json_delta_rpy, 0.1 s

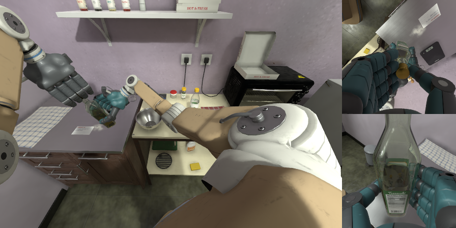R 726 -126 170, 26 80 -54, 96 -17 21, 55, tips 0 -47 180, 43 34 183, 14 34 183, -14 34 183, -43 34 183. L 686 -80 343, 14 -26 -96, 99 11 12, 21, tips 0 35 180, 43 -11 183, 14 -11 183, -14 -11 183, -43 -11 183. Camera 85 -62 641, 53 -51 -68, -69 -72 0

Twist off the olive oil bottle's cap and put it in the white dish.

{"right": {"position": {"x": 0.7, "y": 0.3, "z": 0.4}, "rotation": {"roll": 0.1, "pitch": 0.0, "yaw": -0.8}, "grip": 0.26}, "left": {"position": {"x": 0.4, "y": -1.6, "z": -0.2}, "rotation": {"roll": -0.9, "pitch": 1.4, "yaw": 5.5}, "grip": 0.04}}
